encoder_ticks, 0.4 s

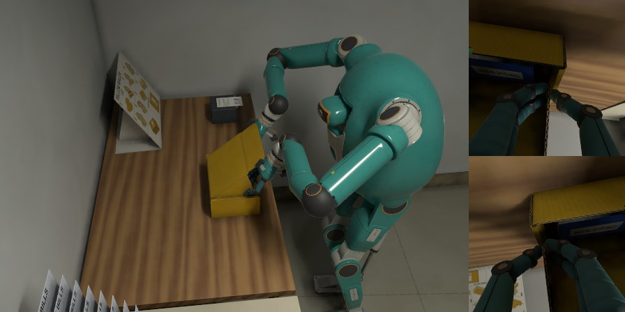R joints 64 49 -72 125 30 -85 5, 454 -115 109, 60 2 -80, 6 100 7, 2, tips 0 -12 145, 12 6 145, -12 8 146. L joints 65 48 -74 125 30 -87 8, 449 111 110, 60 -1 -80, -9 99 -8, 1, tips 0 12 145, 12 -6 146, -12 -7 146. Torso joints 484. Base. Camera 548 1348 1238, -4 -78 -62, -100 7 -3
2774,2609,1227,3469,2387,1079,2100,2,0,-12,145,12,6,145,-12,8,146,2789,2598,1212,3475,2387,1060,2139,1,0,12,145,12,-6,146,-12,-7,146,484,0,0,2048

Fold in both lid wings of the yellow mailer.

2776,2609,1229,3468,2391,1078,2099,25,0,-22,145,12,19,146,-12,21,146,2792,2595,1214,3468,2400,1059,2132,26,0,23,145,12,-20,147,-12,-21,147,484,0,0,2048
